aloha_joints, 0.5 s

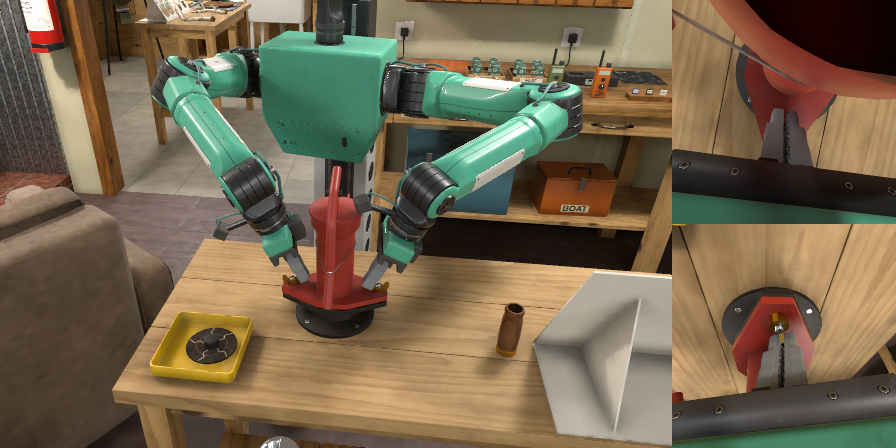R joints 103 -5 -117 50 -38 69 107, 675 149 81, -18 37 -91, -91 -42 1, 3. L joints 106 52 -112 90 -62 63 132, 659 274 81, 10 -41 -91, -98 -22 -1, 3. Torso joints 520. Base. Camera 1452 444 677, -83 -25 -51, -29 96 1
[1.856, 0.904, -1.954, 1.565, -1.076, 1.101, 2.300, 0.03, 1.799, -0.093, -2.037, 0.876, -0.657, 1.208, 1.875, 0.03, 0.520, 0.000, 0.000, 0.000]

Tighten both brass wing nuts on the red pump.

[1.797, 0.860, -1.884, 1.461, -0.999, 1.282, 1.880, 0.00, 1.877, -0.058, -2.127, 1.033, -0.660, 0.970, 2.297, 0.00, 0.519, 0.000, 0.000, 0.000]
